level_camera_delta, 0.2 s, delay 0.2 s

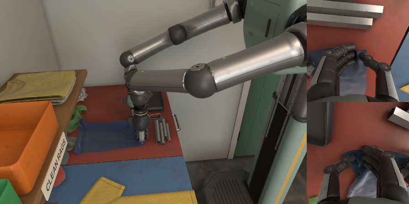R -107 694 927, 1 100 -3, 44 -3 -90, 16, tips 0 -16 143, 23 18 146, 0 18 146, -23 18 146. L -68 696 767, -1 100 2, 5 3 -100, 9, tips 0 11 142, 23 -15 145, 0 -16 145, -23 -15 145. Base. Camera 1511, -1 54 84, 100 3 0

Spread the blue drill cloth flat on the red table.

R501501500500500500517t500489503i500503501m500506502r500502501 L499499500500500500499t500502501i500500501m500502501r500501501 B500500500
